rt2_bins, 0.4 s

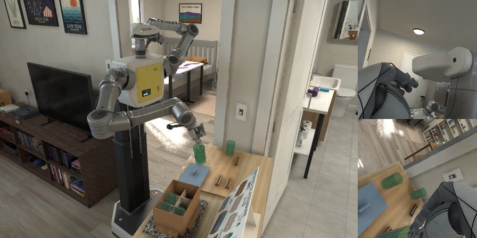R 594 -138 271, 37 14 -92, -39 92 -2, 0, tips 17 43 134, 19 55 135, 7 48 68, -11 46 61. L 52 91 679, 36 -80 -48, -88 -11 -47, 104, tips 9 10 133, 25 -112 135, 6 -113 135, -11 -113 131. Camera 1196 -1059 904, -57 71 -41, 78 63 0

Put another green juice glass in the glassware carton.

0 153 58 121 128 128 119 255 128 128 128 128 128 128 128 128 128 128 128 128 128 128 128 128 128 128 0 128 128 128 128 128 128 128 128 128 128 128 128
